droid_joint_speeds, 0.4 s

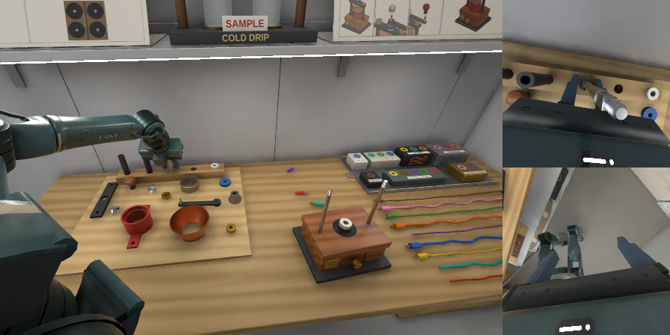R joints -3 116 35 125 -51 97 -134, 290 -299 1080, 0 0 -100, 0 -100 0, 110. L joints 99 81 -117 80 -106 51 45, 477 626 818, 37 29 -88, 61 -79 -1, 29. Torso joints 315. Base. Head 35 35. Camera 102 50 1259, 67 46 -58, 57 -82 0

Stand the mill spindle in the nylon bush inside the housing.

[0.00, 0.00, 0.00, 0.00, 0.00, 0.00, 0.00, 0.00, 0.00, 0.01, 0.00, 0.02, -0.03, -0.01, 0.02, 0.98, 0.000, 0.000, 0.000, 0.000, 0.00, 0.00]
